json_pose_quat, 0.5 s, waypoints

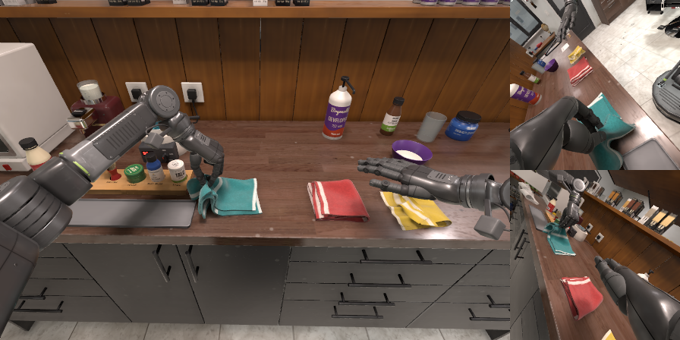R 458 -306 1033, 28 24 -93, 70 62 37, 30, tips 56 104 74, 27 143 96, 4 153 102, -17 145 97, -40 123 85. L 561 123 1011, 0 11 -99, 1 99 11, 0, tips 21 -36 125, 23 -53 126, 6 -47 124, -10 -43 56, -22 -42 51. Base. Head 0 39. Camera 84 -2 1443, 77 0 -64, 0 -100 0
{"right": {"position": [0.458, -0.306, 1.033], "rotation": [0.077, 0.404, 0.895, 0.171], "gripper": 0.030, "thumb": [0.056, 0.104, 0.074], "index": [0.027, 0.143, 0.096], "middle": [0.004, 0.153, 0.102], "ring": [-0.017, 0.145, 0.097], "little": [-0.040, 0.123, 0.085]}, "left": {"position": [0.561, 0.123, 1.011], "rotation": [0.001, -0.007, -0.999, -0.053], "gripper": 0.000, "thumb": [0.021, -0.036, 0.125], "index": [0.023, -0.053, 0.126], "middle": [0.006, -0.047, 0.124], "ring": [-0.010, -0.043, 0.056], "little": [-0.022, -0.042, 0.051]}, "base": [0.000, 0.000, 0.000], "head": [-0.002, 0.682]}

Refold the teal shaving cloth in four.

{"right": {"gripper": 0.029, "middle": [0.005, 0.153, 0.102], "ring": [-0.017, 0.145, 0.098], "little": [-0.040, 0.123, 0.086]}, "left": {"position": [0.561, 0.112, 0.985], "rotation": [0.002, -0.007, -0.999, -0.049], "thumb": [0.019, -0.070, 0.109], "index": [0.019, -0.037, 0.119], "middle": [0.005, -0.035, 0.117], "ring": [-0.011, -0.043, 0.056], "little": [-0.021, -0.041, 0.051]}, "head": [0.000, 0.680]}
